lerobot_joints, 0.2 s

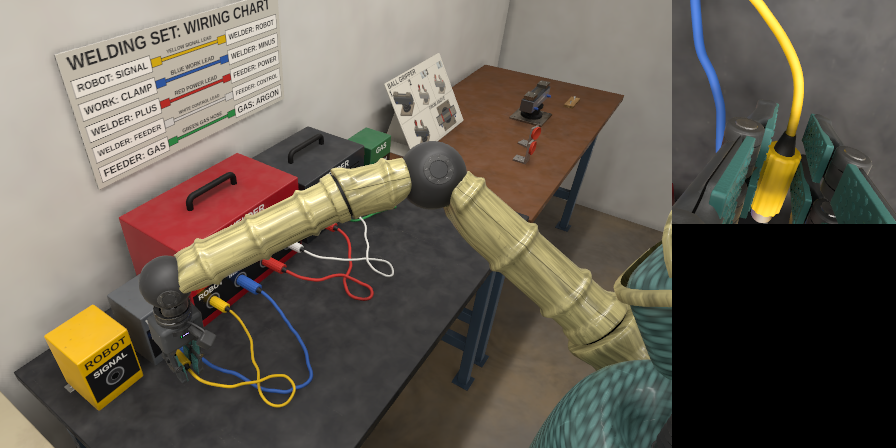R joints 124 -4 56 74 -49 -70 66, 787 223 112, 7 -1 -100, 10 99 0, 21. Torso joints 470. Base. Camera 147 524 932, 52 -61 -60, -76 -64 0
{"j1.pos": 124.3, "j2.pos": -3.6, "j3.pos": 55.9, "j4.pos": 74.1, "j5.pos": -48.6, "j6.pos": -69.6, "j7.pos": 66.3, "grip.pos": 19, "t1.pos": 469.6, "forward.pos": 0.0, "left.pos": 0.0, "turn_left.pos": 0.0}

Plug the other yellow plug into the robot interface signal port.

{"j1.pos": 121.0, "j2.pos": -8.6, "j3.pos": 57.2, "j4.pos": 66.3, "j5.pos": -49.1, "j6.pos": -71.2, "j7.pos": 60.9, "grip.pos": 0, "t1.pos": 468.8, "forward.pos": 0.0, "left.pos": 0.0, "turn_left.pos": 0.0}
